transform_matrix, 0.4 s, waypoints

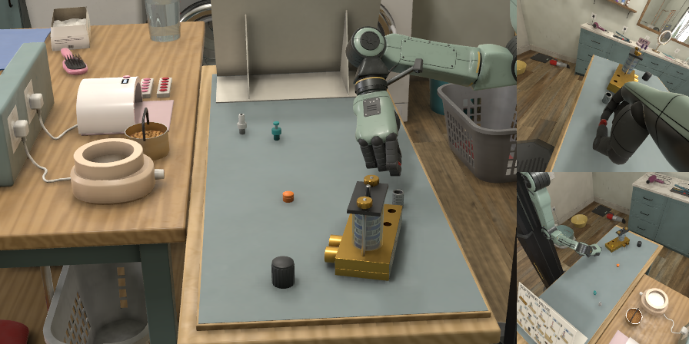R 348 53 42, -23 13 -96, 51 86 -1, 1, tips 22 39 128, 25 67 131, 8 52 81, -13 49 72. Base. Camera 1059 1447 808, -26 -86 -44, -95 31 -3
matrix: -0.829 0.508 -0.232 0.348 0.492 0.861 0.126 0.053 0.264 -0.009 -0.964 0.042; gripper: 0.001; thumb: 0.022 0.039 0.128; index: 0.025 0.067 0.131; middle: 0.008 0.052 0.081; ring: -0.013 0.049 0.072
base: 0.000 0.000 0.000

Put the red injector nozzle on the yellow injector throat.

matrix: -0.691 0.700 -0.178 0.412 0.674 0.714 0.192 0.116 0.261 0.013 -0.965 0.061; gripper: 0.000; thumb: 0.023 0.044 0.126; index: 0.026 0.061 0.128; middle: 0.008 0.053 0.077; ring: -0.013 0.050 0.069
base: 0.001 0.000 0.000
